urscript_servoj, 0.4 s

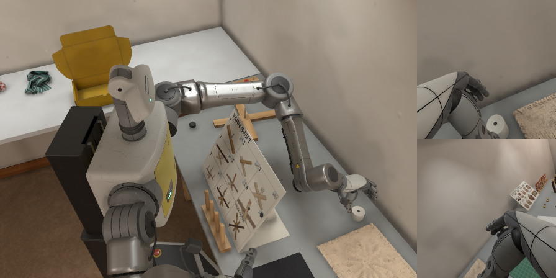R joints 12 62 55 130 -95 91 -93, 422 -370 456, 53 73 -43, 81 -59 0, 104, tips 9 -10 133, 25 112 135, 7 113 135, -11 113 131. L joints 81 35 -101 95 31 -76 132, 761 76 75, 30 -6 -95, -84 -50 -23, 75, tips 11 -5 134, 25 -96 135, 7 -97 135, -11 -97 131. Torso joints 692. Base. Camera 351 -711 1125, -10 72 -69, 100 8 -6
servoj([0.2079, 1.0812, 0.9627, 2.2656, -1.6644, 1.5935, -1.6254]) # right
rq_move(0) # right
set_thumb([0.009, -0.010, 0.133]) # right
set_index([0.025, 0.112, 0.135]) # right
set_middle([0.007, 0.113, 0.135]) # right
set_ring([-0.011, 0.113, 0.131]) # right
servoj([1.4180, 0.6147, -1.7626, 1.6508, 0.5377, -1.3272, 2.3039]) # left
rq_move(70) # left
set_thumb([0.011, -0.005, 0.134]) # left
set_index([0.025, -0.096, 0.135]) # left
set_middle([0.007, -0.097, 0.135]) # left
set_ring([-0.011, -0.097, 0.131]) # left
set_torso([0.692])
set_base([0.000, 0.000, 0.0000])

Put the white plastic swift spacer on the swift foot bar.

servoj([0.2088, 1.0821, 0.9623, 2.2652, -1.6638, 1.5934, -1.6249]) # right
servoj([1.3935, 0.6000, -1.7751, 1.6271, 0.5122, -1.3110, 2.3233]) # left
rq_move(69) # left
set_thumb([0.012, -0.005, 0.134]) # left
set_middle([0.006, -0.097, 0.135]) # left
set_base([0.000, 0.000, 0.0001])
